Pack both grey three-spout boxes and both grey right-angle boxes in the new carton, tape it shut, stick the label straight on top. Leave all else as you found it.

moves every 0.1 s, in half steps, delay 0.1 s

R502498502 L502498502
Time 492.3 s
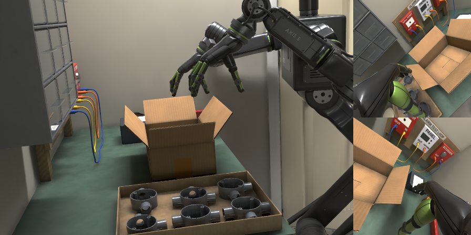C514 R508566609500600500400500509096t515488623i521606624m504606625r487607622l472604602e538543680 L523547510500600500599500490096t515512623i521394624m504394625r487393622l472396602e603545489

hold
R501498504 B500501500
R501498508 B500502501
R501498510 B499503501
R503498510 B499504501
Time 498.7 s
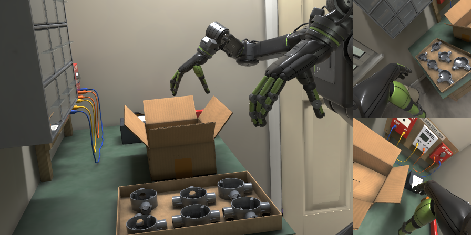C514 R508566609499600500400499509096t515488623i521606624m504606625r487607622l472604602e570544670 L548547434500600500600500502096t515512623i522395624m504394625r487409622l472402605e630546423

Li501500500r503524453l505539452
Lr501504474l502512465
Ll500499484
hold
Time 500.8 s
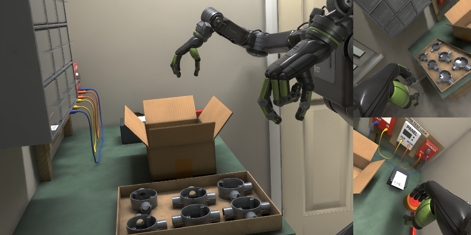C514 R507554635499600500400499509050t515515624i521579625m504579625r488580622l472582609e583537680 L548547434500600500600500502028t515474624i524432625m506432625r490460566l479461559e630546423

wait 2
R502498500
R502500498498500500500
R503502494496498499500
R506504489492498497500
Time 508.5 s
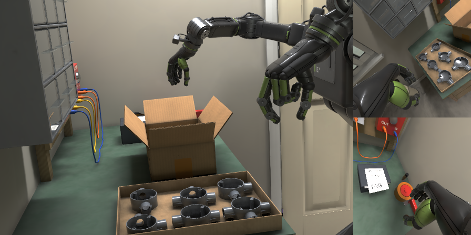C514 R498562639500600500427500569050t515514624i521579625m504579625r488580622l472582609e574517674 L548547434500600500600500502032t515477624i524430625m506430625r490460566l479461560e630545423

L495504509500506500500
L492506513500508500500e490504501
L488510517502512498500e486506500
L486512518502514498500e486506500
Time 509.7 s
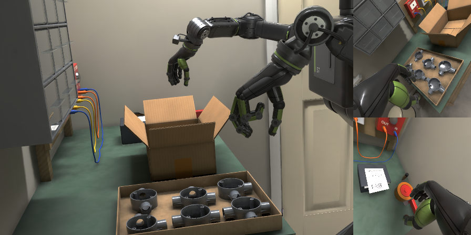C514 R498562639500600500427500569050t515514624i521579625m504579625r488580622l472582609e574518674 L537557448503600502594498467032t515477624i524430625m506430625r490460566l479461560e622546422

L481524536502524500500e478500501
L482524534500524502500e478498501
L482526534500524502500
L484528532502522500500e484496500
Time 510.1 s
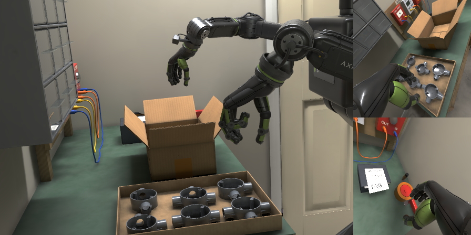C514 R498562639500600500427500569050t515514624i521579625m504579625r488580622l472582609e574517674 L532563455503600501587498450032t515477624i524430625m506430625r490460566l479461560e617545422

L486528530502520500500e484494500
L488528527502520502500e486490500
L491526523500520502500e486490500
L491526521500518502500e486488500
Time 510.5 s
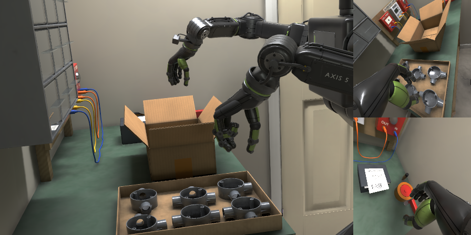C514 R498562639500600500427500569050t515514624i521579625m504579625r488580622l472582609e574517674 L529570461503600502577499437032t515477624i524430625m506430625r490460566l479461560e613543423

L492528517500516502500e490486499
L494526513500514502500e492486499
L496526512500512502500e494490499
L497524510500512502500e494488499
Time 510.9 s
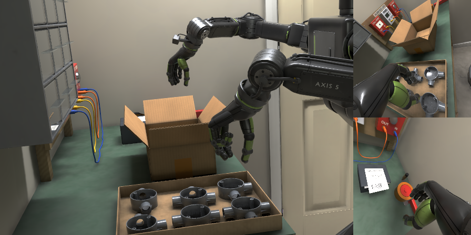C514 R498562639500600500427500569050t515514624i521579625m504579625r488580622l472582609e574517674 L527576465502600501569499428032t515477624i524430625m506430625r490460566l479461560e611540422

L499524506500510502500e494488499
L500522502500508502500e496490499
L500520500500508502500e496492499
L500518500500506502500e496490499
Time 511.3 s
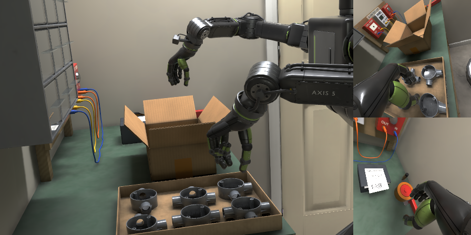C514 R498562639500600500427500569050t515514624i521579625m504579625r488580622l472582609e574518674 L526582466501600501564500423032t515477624i524430625m506430625r490460566l479461560e610538422

L502516498498504502500e498492500
L502514498500504500500e498494500
L502512498500504500500e498496500
L502510498e498496500
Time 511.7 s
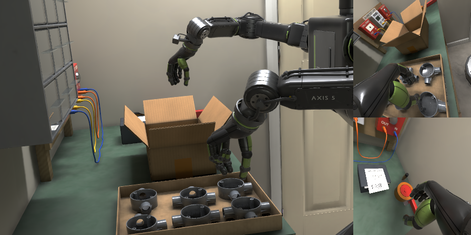C514 R498562639500600500427500569050t515514624i521579625m504579625r488580622l472582609e574517674 L526586465501600501561500421032t515477624i524430625m506430625r490460566l479461560e609536422

L502506498498502502500e498496500
L502504500
hold
hold
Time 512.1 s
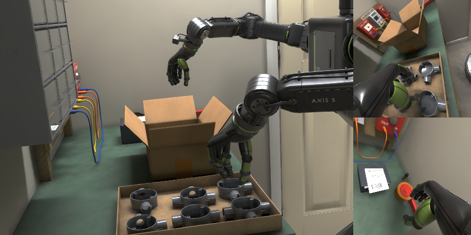C514 R498562639500600500427500569050t515514624i521579625m504579625r488580622l472582609e574518674 L526588465500600500560500420032t515477624i524430625m506430625r490460566l479461560e609535422

L502498500
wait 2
L502522500500502500500t500497500i500503500m500503500
L500546498t500496500i500504500m500504500
L500552498502502500500t500496500i500504500m500504500
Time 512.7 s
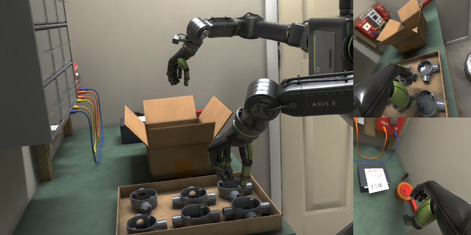C514 R498562639500600500427500569050t515514624i521579625m504579625r488580622l472582609e574517674 L526591465500600500559500419029t515475624i524432625m506431625r490460566l479461560e609536422

L502548498t500496500i500504500m500504500
L504542501t500497500i500504500m500504500
L502534500t500497500i500504500m500504500
L502518502t500497500i500504500m500504500
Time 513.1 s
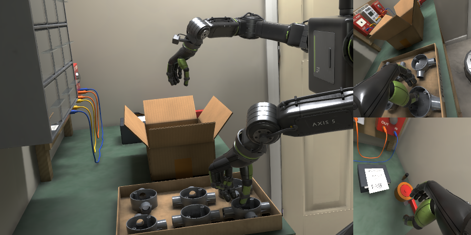C514 R498562639500600500427500569050t515514624i521579625m504579625r488580622l472582609e574518674 L526602464500600501559500419019t515471624i524437625m506436625r490460566l479461560e608538423

L502504502t500497500i500504500m500504500
Lt500496500i500504500m500505500
Lt500496500i500505500m500505500
Lt500496500i500505500m500505500
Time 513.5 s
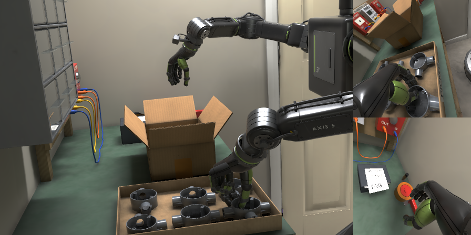C514 R498562639500600500427500569050t515514624i521579625m504579625r488580622l472582609e574517674 L526604465500600501559501419010t515466624i524442625m506442625r490460566l479461560e608539423

Lt500496500i500505500m500505500
Lt500496500i500505500m500505500
L502494500t499496500
L502484500
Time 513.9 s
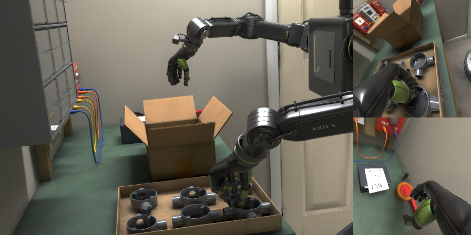C514 R498562639500600500427500569050t515514624i521579625m504579625r488580622l472582609e574517674 L526603465500600501559500419000t515462624i524448626m506448626r490460566l479461560e608539423

L500470500t501493497i499504498m500503498l500500499
L500454502t502485494i498507497m499507496r500500497l500500497
L499440508500498500500t503479491i497510496m499510495l501500497
L493430525500492500500i497509496m499509495r500500497
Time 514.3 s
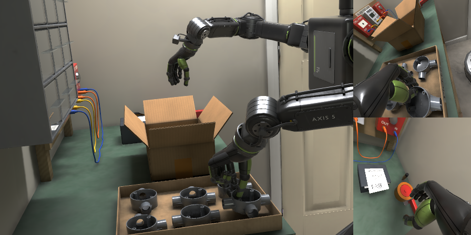C514 R498562639500600500427500569050t515514624i521579625m504579625r488580622l472582609e574518674 L526596465500600501559501419000t515461624i524449625m506449625r490460564l479461558e608538423

L484426542500486500500i497510496r500500497l501499497
L479424556500480500500
L473422565500476500500r500500497l500500498e459494509
L473424569500476500500r500499497l500500498
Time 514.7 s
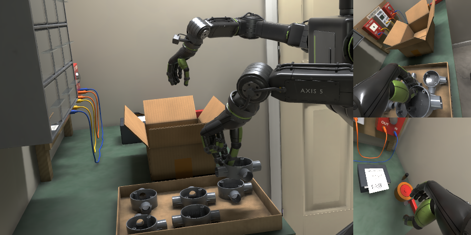C514 R498562639500600500427500569050t515514624i521579625m504579625r488580622l472582609e574517674 L522580474500600501568501427000t515460624i524449625m507450625r490460560l479460555e605537423

L475426567500476500500
L475426567500476500500r500499498l500499498
L475430571500474500500
L472440577500474500500
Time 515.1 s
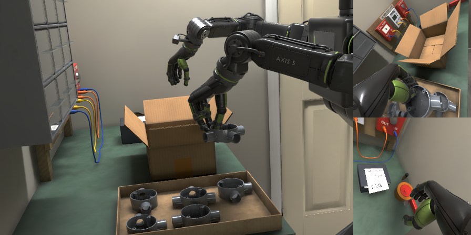C514 R498562639500600500427500569050t515514624i521579625m504579625r488580622l472582609e574518674 L516564489500600500581500441000t515460624i524449625m507450625r491459558l479459553e593535427

L469452583500474500500r499499499l500499499
L466468590500474500500
L464484594500474502500
L464496594500474502500r500498499l500500499e420488570
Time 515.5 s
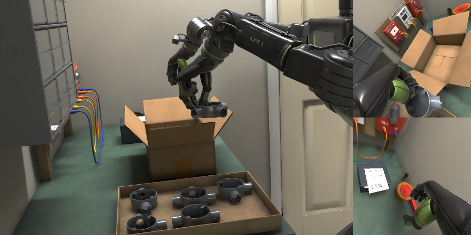C514 R498562639500600500427500569050t515514624i521579625m504579625r488580622l472582609e574518674 L508556508500600500591500458000t515460624i524449625m507450625r490458556l478458552e574533437

L466508592500476500500e428490575
L466524588500476500500e436498576
L469538583500476502500e446512576
L475540567500480502500e457518569
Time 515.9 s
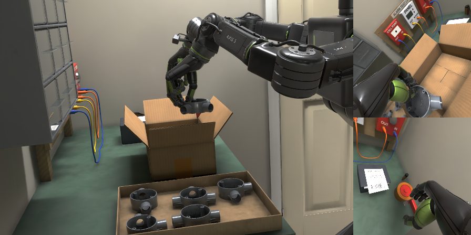C514 R498562639500600500427500569050t515514624i521579625m504579625r488580622l472582609e575517674 L500560528500600500597500476000t515460624i524449625m507450625r490457556l478458551e558531454

L482528548502484502500e471512553
L493520525e484506530
Le495500509
L502496496500500500500
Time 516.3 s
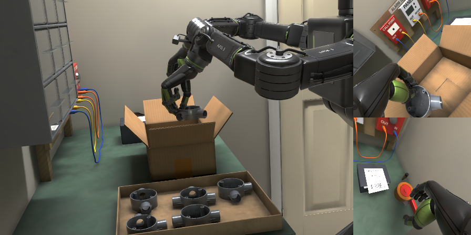C514 R498562640500600500427500569050t515514624i521579625m504579625r488580622l472582609e575518674 L496566538499600500599500485000t515460624i524449625m507450625r490457556l478458551e552534465

L502496496
L502502498
L502526498500502500500
L500552498500506500500
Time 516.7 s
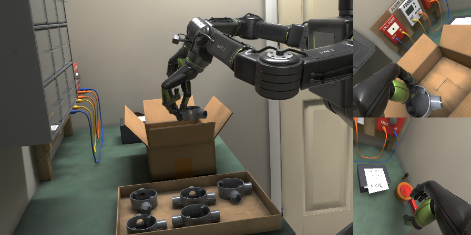C514 R498562640500600500427500569050t515514624i521579625m504579625r488580622l472582609e575518674 L496566538499600500599501485000t515460624i524449625m507450625r490457556l478458551e552534465

L501576496500508500500
L501592496502506500500
L502600498502504500500
L502596498
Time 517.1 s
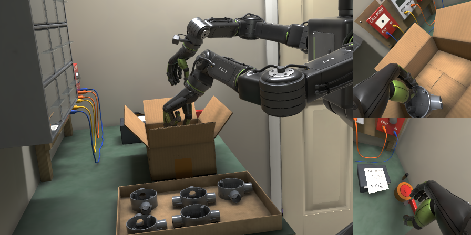C514 R498562639500600500427500569050t515514624i521579625m504579625r488580622l472582609e575518674 L496585537500600500598500480000t515460624i524449625m507450625r490457556l478458551e553543463

L502578498e510534503
L502560498e508524503
L502540498e503518506
L502526498
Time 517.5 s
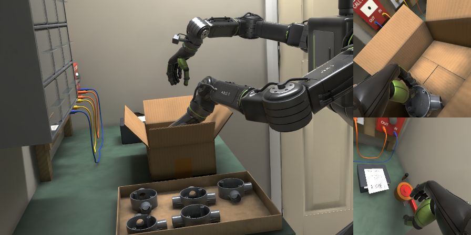C514 R498562640500600500427500569050t515514624i521579625m504579625r488580622l472582609e575517674 L496601537500600500598500480000t515460624i524449625m507450625r490457556l478458551e556551464

L502510500
hold
hold
hold
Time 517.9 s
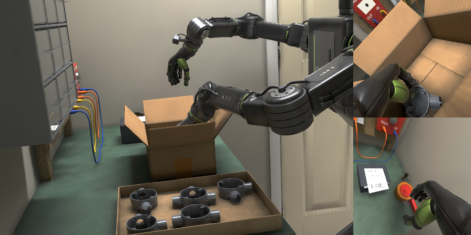C514 R498562639500600500427500569050t515514624i521579625m504579625r488580622l472582609e575517674 L496603537500600500598501480000t515460624i524449625m507450624r490457556l478458551e556553464

L502500498t501490497i499505498m499504498
L502498498t500499500i500500501m500501500
L502494498t500502500i500498500m500498500
L502490498t500504500i500496500m500496500
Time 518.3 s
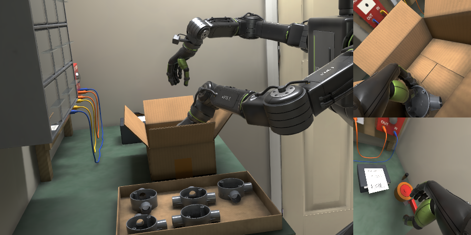C514 R498562640500600500427500569050t515514624i521579625m504579625r488580622l472582609e575517674 L496603537500600500598500480000t515462624i524448626m506449625r490457556l478458551e556553464

L502470498t500510500i500486500m500487500r500501502l500501501
L504446497t500517500i500481500m500482500r500504504l501503503
R504496499 L508426483500498500500t500511500i500486499r500501505l501502505
L514414468500496500500t500505500r500501503
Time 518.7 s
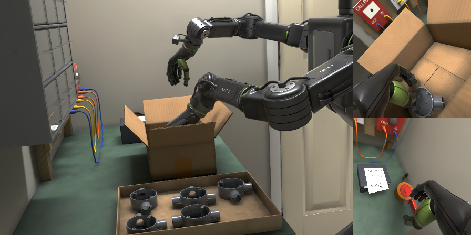C514 R498562640500600500427500569050t515514624i521579625m504579625r488580622l472582609e575517674 L496595537500600500598500480027t515475624i524433626m506433625r490459559l478461553e556550463

L520408456500496500500i500499500r500499504e511452463
L523410447500494500500l500499503e515450462
L523412445500494500500r500500503e519452462
L525414445500494498500l500500502
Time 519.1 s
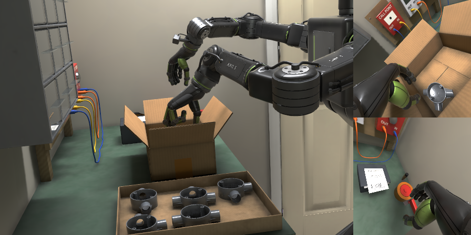C514 R498562639500600500427500569050t515514624i521579625m504579625r488580622l472582609e575517674 L500576527499600500599501484032t515477624i524430625m506429625r490459563l478460557e558541455

L526416443500494498500r500500502
L528422437500494500500r500501501
L532440425498494500500r500501501l501500501
L537464414498494500500r500501501
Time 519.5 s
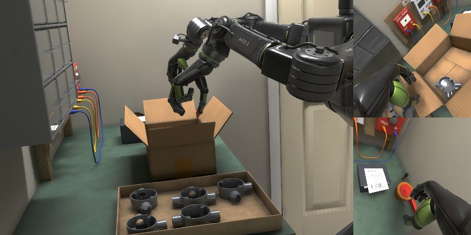C514 R498562640500600500427501569050t515514624i521579625m504579625r488580622l472582609e575517674 L506558514499600500599501488032t515477624i524430625m506429625r490459565l478461559e564532446

L540500412500492498500
L537532416500492498500
L529564435500494500500
L520586454500494500500
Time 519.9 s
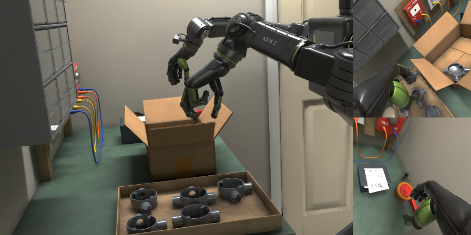C514 R498562639500600500427500569050t515514624i521579625m504579625r488580622l472582609e575517674 L514561496499600500600501494032t515477624i524430625m506429625r490460566l479460559e579532434

L517596466500494500500e547522476
L516592470500494500500
L513578475500494500500
L510560481
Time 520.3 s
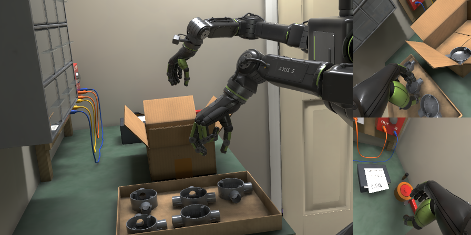C514 R498562639500600500427500569050t515514624i521579625m504579625r488580622l472582609e575518674 L517582488500600500600500498032t515477624i524430625m506429625r490460566l479460559e590538428

L507534489500498500500
hold
hold
hold
hold
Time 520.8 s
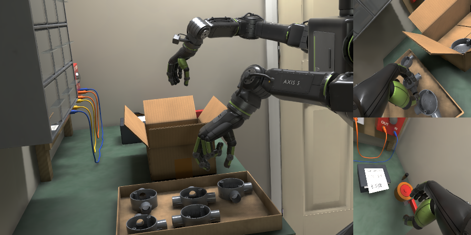C514 R498562639500600500427500569050t515514624i521579625m504579625r488580622l472582609e575518674 L518588486500600500600500500032t515477624i524430625m506429625r490460566l479460559e593540427

L500522500500498500500t500495500i500505500m500504500
L500546500500494500500
L502552502i500505500m500504500
L502546500t500496500i500505500m500504500
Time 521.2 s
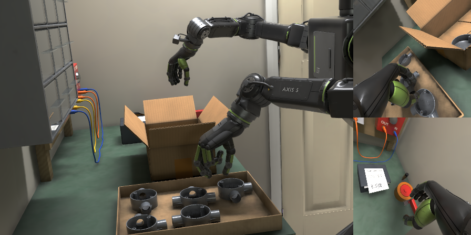C514 R498562639500600500427500569050t515514624i521579625m504579625r488580622l472582609e575518674 L518595486500600500600500502024t515473624i524434625m506433625r490460566l479460559e592542428

L502540500t500496500i500505500m500504500
L502534500t500496500i500505500m500504500
L502520500t500496500i500505500m500504500
Lt500496500i500505500m500504500
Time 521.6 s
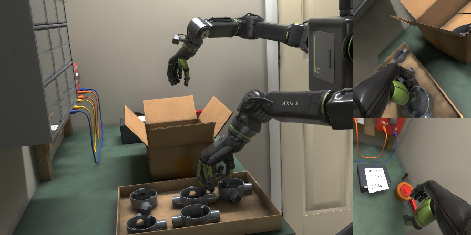C514 R498562639500600500427500569050t515514624i521579625m504579625r488580622l472582609e575518674 L518603486500600500600500503014t515468624i524440625m506438625r490460566l479460559e592545429

Lt500496500i500505500m500504500
Lt500496500i500506500m500504500
Lt500496500i500506500m500504500
Lt500496500m500504500
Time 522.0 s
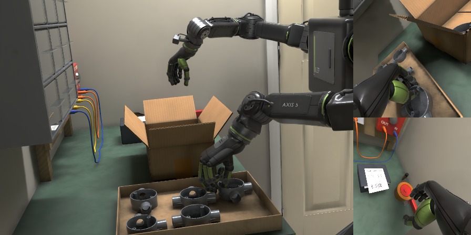C514 R498562639500600500427500569050t515514624i521579625m504579625r488580622l472582609e575518674 L518604486500600500600500503004t515463624i524447626m506443625r490460566l479460559e592546429

Lt500496500m500504500
L502496500t499500500m500504500
L502484500t500495498i499505498m500501499
L500468500t501487495i497508497m499504497r500499498l500500498
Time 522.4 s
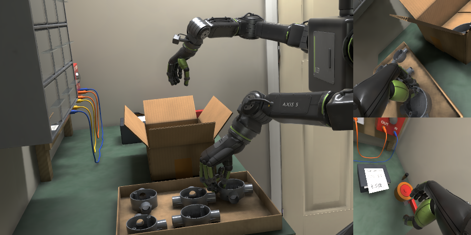C514 R498562639500600500427500569050t515514624i521579625m504579625r488580622l472582609e575518674 L518603486500600500600500503000t515462625i524449626m506447625r490460566l479460559e592545429

L500454500500498500500t503479492i497510496m499507496r500500497
L501442504t503478491i497510496m499509496r500500497l500500497
L498424512500496500500r500500497e483476504
L493412519500492500500t503480492r500500497l501499498e471472508
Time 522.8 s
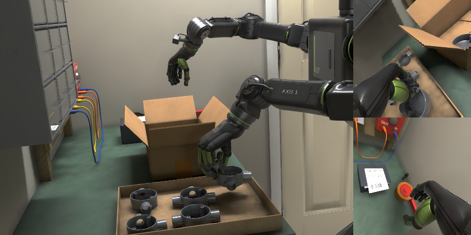C514 R498562639500600500427500569050t515514624i521579625m504579625r488580622l472582609e575518674 L517592487500600500600500504000t515460624i525451625m506447625r490460563l479460557e592543428

L490404527500488500500m500509495r500500497l501499498
L490404531500488500500r500500497l500499498
L490400533500488500500
L490400531498486500500r500499497l500500498
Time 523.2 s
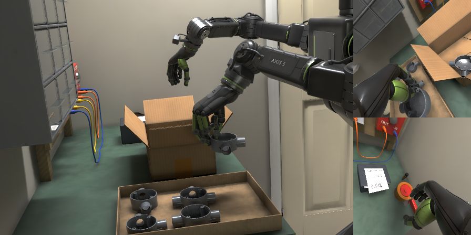C514 R498562639500600500427500569050t515514624i521579625m504579625r488580622l472582609e575518674 L515572493500600500599500512000t515460624i525451625m507447625r490460559l479459554e584537431

L490402531498486500500
Re500498500 L487406537500486500500l500499498e442456543
L481436556500486500500r499499499e434462558
L474470577500486500500e428474571
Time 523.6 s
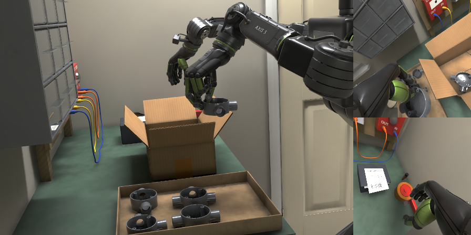C514 R498562639500600500427500569050t515514624i521579625m504579625r488580622l472582609e575517674 L512551501499600500597500523000t515460624i525451625m507447625r490459557l478459552e571529440

L470502589500486500500e431480580
L468520591500488500500t503480491r500498499e441478579
L468528591500488502500e447486582
L470530591500486502500e453482587
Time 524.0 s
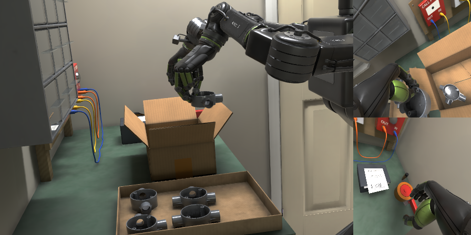C514 R498562640500600500427500569050t515514624i521579625m504579625r488580622l472582609e575517674 L505553520500600500595500532000t515460624i525451625m507447625r490457556l478458551e557524456

L470530589500486500500e458488591
L468528591500488502500e463498596
L468528591502488502500
L471526587502488502500
